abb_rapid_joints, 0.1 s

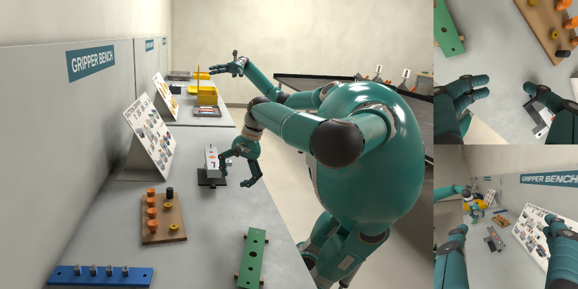R joints 53 59 10 79 -54 85 -140, 523 -285 379, 24 96 -13, 97 -24 3, 126, tips 0 -75 146, 12 74 147, -12 74 147. L joints 73 85 -55 132 -98 84 45, 401 272 122, 24 3 -97, 90 -37 21, 52, tips 0 36 135, 12 -33 132, -12 -33 132. Torso joints 469. Base. Camera 338 1076 536, 14 -93 -35, -98 -17 5
T_ROB_R: MoveAbsJ [53.5,58.8,9.5,78.9,-53.7,85.1,-139.7], vmax, fine, tool0;
T_ROB_R: g_MoveTo 126.1;
T_ROB_R: Set_thumb [0.0,-74.9,145.6];
T_ROB_R: Set_index [11.5,73.6,146.7];
T_ROB_R: Set_middle [-11.5,73.6,146.7];
T_ROB_L: MoveAbsJ [73.5,85.0,-54.8,132.2,-98.0,84.2,44.8], vmax, fine, tool0;
T_ROB_L: g_MoveTo 52.3;
T_ROB_L: Set_thumb [0.0,36.3,135.0];
T_ROB_L: Set_index [11.5,-32.9,132.0];
T_ROB_L: Set_middle [-11.5,-33.3,132.3];
Set_torso [468.7];
Set_base [0.0,0.0,0.0];

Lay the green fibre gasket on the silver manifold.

T_ROB_L: MoveAbsJ [68.6,92.6,-54.5,131.5,-94.3,81.1,42.4], vmax, fine, tool0;
T_ROB_L: g_MoveTo 50.4;
T_ROB_L: Set_thumb [0.0,34.8,133.4];
T_ROB_L: Set_index [11.5,-32.0,131.4];
T_ROB_L: Set_middle [-11.5,-32.4,131.7];
Set_base [0.1,0.1,0.0];
